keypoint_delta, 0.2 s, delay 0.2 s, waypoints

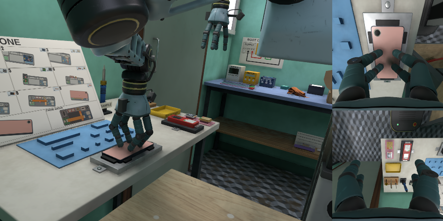R 186 -4 980, 0 100 0, -53 0 -85, 112, tips 19 -66 131, 19 66 131, -19 66 131, -19 -66 131. L -66 261 604, 0 100 0, 85 0 -53, 19, tips 18 17 130, 19 -18 130, -19 -17 130, -19 16 130. Base. Camera 1119, 3 26 96, 99 -11 0

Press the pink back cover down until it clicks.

R500500500499500500499500500 L500511500492499505509499494t500496500i500505500m500505499r500496499 B500500500
